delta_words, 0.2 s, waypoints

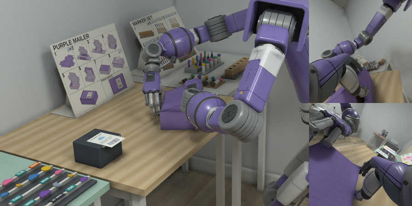R -20 706 1783, 12 99 -8, -20 -5 -98, 54, tips 14 12 124, 23 81 125, 7 81 125, -10 40 66. L 135 662 1769, 21 70 68, 11 67 -73, 53, tips 17 -13 124, 24 -81 126, 6 -82 125, -10 -40 66. Base. Camera 1548, -2 36 93, 100 5 0

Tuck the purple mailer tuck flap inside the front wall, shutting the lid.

R right 1 tipaway 0 close 1t502500500i501501500m500500500r500500500 L left 1 up 2 tipright 1 open 1t492502500i500500500m500501500r500501500 B500500500
